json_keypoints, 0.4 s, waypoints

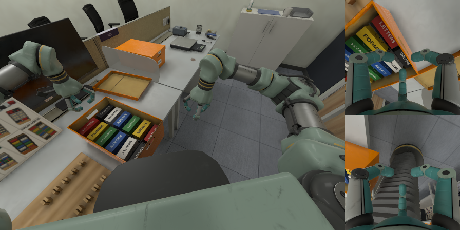R 422 -175 187, -11 18 -98, -75 -67 -4, 40, tips 0 -28 133, 24 14 132, -24 14 132. L 561 353 200, 0 0 -100, 59 81 0, 40, tips 0 28 132, 24 -13 132, -24 -14 133. Base. Head -10 52. Camera 101 -13 624, 60 -11 -79, -17 -98 0
{"right": {"points": [435.1, -195.9, 304.5, 444.4, -154.8, 188.2, 399.5, -194.9, 186.0], "thumb": [0.0, -28.3, 132.9], "index": [24.3, 13.7, 132.4], "middle": [-24.2, 14.2, 132.3]}, "left": {"points": [560.7, 353.3, 319.7, 578.5, 377.4, 199.8, 543.3, 329.4, 199.7], "thumb": [0.0, 27.9, 132.3], "index": [24.1, -13.5, 132.2], "middle": [-24.2, -13.6, 132.6]}, "base": [0.0, 0.0, 0.000], "head": [-0.174, 0.908]}

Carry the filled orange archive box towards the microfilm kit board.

{"right": {"points": [403.5, -57.4, 323.8, 412.6, -23.1, 205.3, 372.4, -68.3, 204.5], "thumb": [0.0, -28.3, 132.5], "index": [24.6, 13.8, 132.6], "middle": [-24.2, 14.5, 132.5]}, "left": {"points": [560.6, 353.8, 319.4, 578.4, 377.9, 199.4, 543.2, 329.8, 199.4], "thumb": [0.0, 27.8, 132.2], "index": [24.4, -13.5, 132.4], "middle": [-24.6, -13.8, 132.7]}, "base": [0.0, 0.0, -0.001]}
